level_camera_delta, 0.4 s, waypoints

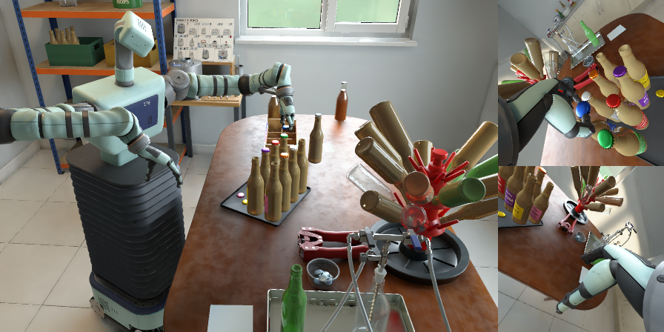R -248 621 1019, 1 100 0, 97 -1 -24, 81, tips 13 -10 103, 18 89 104, 3 90 105. L 136 623 1387, -1 100 0, -35 0 94, 15, tips 14 -20 91, 14 -58 91, 6 -38 53. Base. Camera 899, 0 49 87, 100 0 0

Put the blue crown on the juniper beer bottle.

R499500500 L558498498501495499485t501493498i501507498m500500500 B500500500
